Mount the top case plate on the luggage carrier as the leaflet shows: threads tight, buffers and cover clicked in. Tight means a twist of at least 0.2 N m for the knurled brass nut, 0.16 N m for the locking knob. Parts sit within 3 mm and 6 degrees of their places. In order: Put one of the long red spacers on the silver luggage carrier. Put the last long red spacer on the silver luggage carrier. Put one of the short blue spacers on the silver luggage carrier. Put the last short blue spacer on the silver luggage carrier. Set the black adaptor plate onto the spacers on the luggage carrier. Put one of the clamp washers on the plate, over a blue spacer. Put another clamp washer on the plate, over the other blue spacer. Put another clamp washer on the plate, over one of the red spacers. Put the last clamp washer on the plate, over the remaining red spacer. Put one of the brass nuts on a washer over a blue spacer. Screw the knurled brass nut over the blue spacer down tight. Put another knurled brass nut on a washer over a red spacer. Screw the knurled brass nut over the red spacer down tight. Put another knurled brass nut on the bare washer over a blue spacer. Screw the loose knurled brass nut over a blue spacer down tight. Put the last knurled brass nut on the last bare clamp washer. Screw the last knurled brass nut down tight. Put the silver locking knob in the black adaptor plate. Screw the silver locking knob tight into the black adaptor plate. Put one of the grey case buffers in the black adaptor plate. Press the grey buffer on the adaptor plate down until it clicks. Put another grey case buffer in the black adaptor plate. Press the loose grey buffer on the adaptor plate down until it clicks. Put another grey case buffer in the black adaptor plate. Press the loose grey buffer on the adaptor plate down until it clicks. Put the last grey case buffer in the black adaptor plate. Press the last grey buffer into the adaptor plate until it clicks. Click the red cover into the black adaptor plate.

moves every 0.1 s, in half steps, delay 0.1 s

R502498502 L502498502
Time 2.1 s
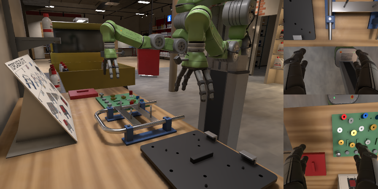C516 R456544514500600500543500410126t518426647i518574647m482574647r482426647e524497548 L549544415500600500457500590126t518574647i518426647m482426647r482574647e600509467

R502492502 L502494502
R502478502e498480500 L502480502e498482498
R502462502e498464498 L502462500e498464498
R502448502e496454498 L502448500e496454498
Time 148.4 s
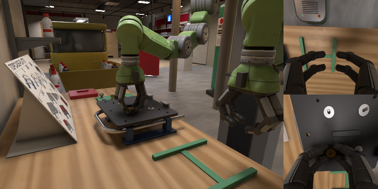C516 R492554399500600501584500554013t519486647i518515646m482514647r482486646e543504456 L561547347500600500547500412024t518520631i518480631m482480631r482520630e613509399

R502498502498378500500
R502500504500378500500
R502498504500378500500
R500498502500378502500
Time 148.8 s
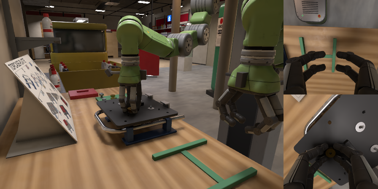C516 R492554399500600500512500599013t519486647i518515646m482514647r482486646e543501457 L561547347500600500547500412024t518520631i518480631m482480631r482520630e613509399

R502498502500376500500
R502498502500376500500
R500498502498378500500
R500500504500386500500
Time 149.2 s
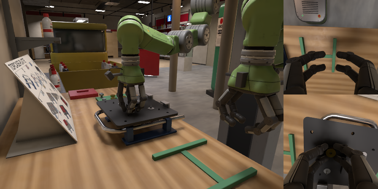C516 R492554399500600500430500572013t519486647i518515646m482514647r482486646e543498457 L561547347500600500547500412024t518520631i518480631m482480631r482520630e613509399

R502498504500426500500
hold
hold
hold
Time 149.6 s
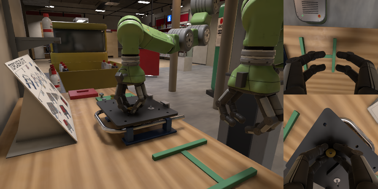C516 R492554399500600500406500535013t519486647i518515646m482514647r482486646e543496457 L561547347500600500547500412024t518520631i518480631m482480631r482520630e613509399

R500498502500502500500t500505500i500496500m500495500r500504500
R500498502500506500500
R502498502500510500500t500505500i500496500m500495500r500505500
R502500502500520500500t500505500i500495500m500495500r500505500
R502500502500558500500t500505500m500495500r500505500
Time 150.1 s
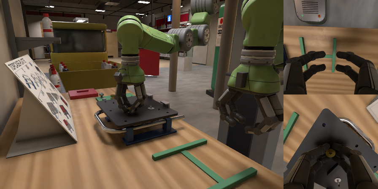C516 R492554399500600500408500540004t519491647i518511646m482510647r482490646e543496457 L561547347500600500547500412024t518520631i518480631m482480631r482520630e613509399

R502498502498598500500i500495500m500499500r500505500
R502498502498618500500i500495500r500504500
R502500502500622500500t499506497i500492497m500490496r500507497
R500500504500622500500t499512494i500485492m500482492r500514493
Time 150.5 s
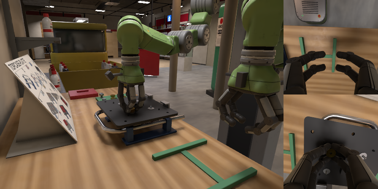C516 R492554399500600500446501584000t519494647i518508647m482509647r482494647e543499457 L561547347500600500547500412024t518520631i518480631m482480631r482520630e613509399

R502498504500622500500t500516492i500480489m500477488r500519489
R502498502500622500500m500479489
R502498502500624500500
R502498502500622500500
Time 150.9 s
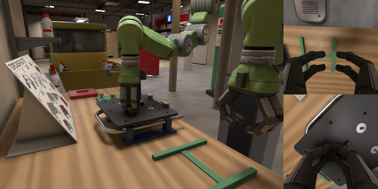C516 R492554399500600500541500591000t519496647i518506646m482506646r482495646e543503457 L561547347500600500547500412024t518520631i518480631m482480631r482520630e613509399

R502498502500622500500
R502498502500622500500
R502498502500622500500
R500498502500622500500
